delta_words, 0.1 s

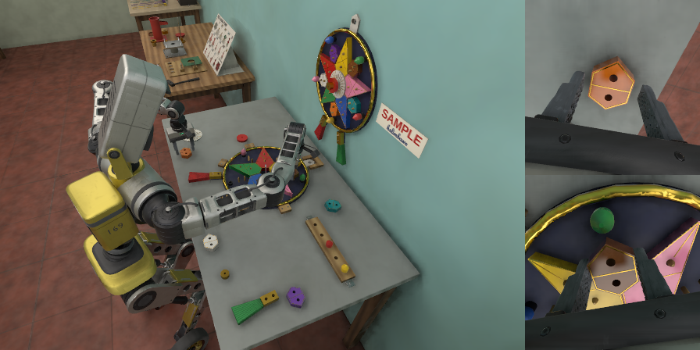R 122 853 884, 0 100 0, -25 0 -97, 47. L -354 866 1048, 0 100 0, -91 0 -42, 61. Base. Camera 900, 0 70 71, 100 0 0

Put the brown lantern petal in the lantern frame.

R down 5 close 10 L down 5 tipaway 0 B500500500
